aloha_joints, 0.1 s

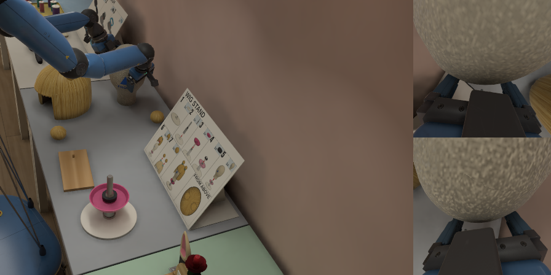R joints -8 32 55 25 -68 -98, 674 -44 890, 26 44 -86, 93 11 34, 94. L joints -1 25 66 20 -68 -85, 672 129 890, 38 -33 -86, -92 -18 -34, 94. Torso joints 759. Base. Camera -271 -1299 1826, 60 53 -60, 73 -66 15
[-0.025, 0.440, 1.158, 0.350, -1.195, -1.488, 1.00, -0.137, 0.565, 0.951, 0.440, -1.194, -1.718, 1.00, 0.759, 0.000, 0.000, 0.000]

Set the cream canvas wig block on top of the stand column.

[-0.036, 0.433, 1.201, 0.366, -1.218, -1.474, 1.00, -0.147, 0.554, 1.003, 0.453, -1.227, -1.702, 1.00, 0.759, 0.000, 0.000, 0.000]
